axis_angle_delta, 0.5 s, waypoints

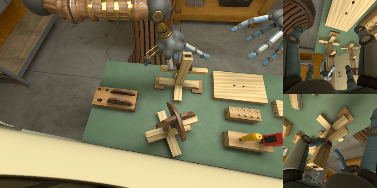R 572 95 233, 7 31 -95, -98 18 -1, 45, tips 0 -32 178, 146 0 158, 0 32 179, -144 0 159. L 530 443 268, 10 -57 -82, 60 69 -41, 195, tips 0 110 179, 110 0 178, 0 -110 178, -109 0 179. Base. Camera 990 -24 802, -41 -7 -91, 1 100 -8

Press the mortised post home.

right position: -1.6 -8.9 2.2; rotation: 0.25 0.94 0.25 0.2; gripper: 4.5; thumb: 0.0 0.1 0.0; index: 0.0 0.0 0.0; middle: 0.0 0.0 0.0; ring: -0.3 0.0 -0.3
left position: 0.0 -0.1 0.1; rotation: 1.00 -0.04 0.06 0.1; thumb: 0.0 0.0 0.0; index: 0.0 0.0 0.0; middle: 0.0 0.0 0.0; ring: 0.0 0.0 0.0
base: 0.0 0.0 0.0
